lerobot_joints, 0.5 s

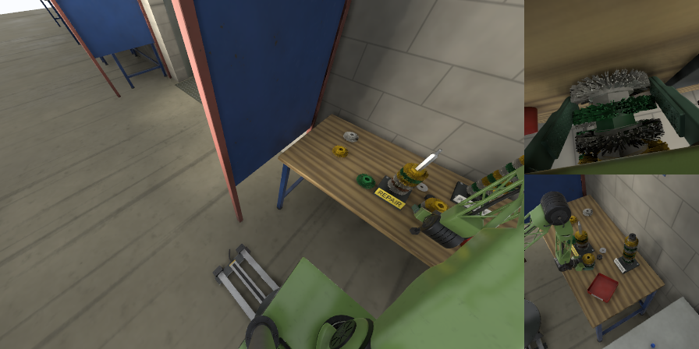R joints 11 55 138 -6 -64 -2, 772 -111 18, 78 -4 -63, 6 100 0, 95. Torso joints 629. Base. Camera -5 244 801, 44 40 -81, 67 -74 0
{"j1.pos": 10.8, "j2.pos": 54.8, "j3.pos": 138.0, "j4.pos": -6.5, "j5.pos": -63.7, "j6.pos": -1.8, "grip.pos": 92, "t1.pos": 629.2, "forward.pos": 0.0, "left.pos": 0.0, "turn_left.pos": 0.0}

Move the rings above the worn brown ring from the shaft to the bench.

{"j1.pos": 10.9, "j2.pos": 54.4, "j3.pos": 138.8, "j4.pos": -6.5, "j5.pos": -64.1, "j6.pos": -1.9, "grip.pos": 100, "t1.pos": 629.5, "forward.pos": -0.1, "left.pos": -0.2, "turn_left.pos": 0.0}
